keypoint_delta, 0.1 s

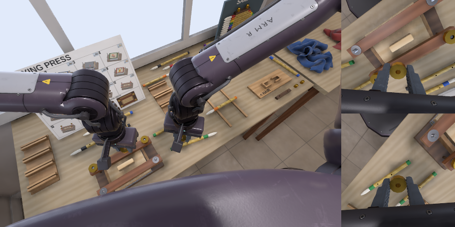R 39 530 219, 0 100 0, -98 0 18, 29. L -152 528 181, 0 100 0, -100 0 9, 29. Base. Head -12 59. Camera 1455, 0 86 51, 100 0 0

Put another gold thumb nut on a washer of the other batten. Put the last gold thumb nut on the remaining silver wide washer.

R500499499471501506528501496 L500500499528499498470499503 B489497540 E501499
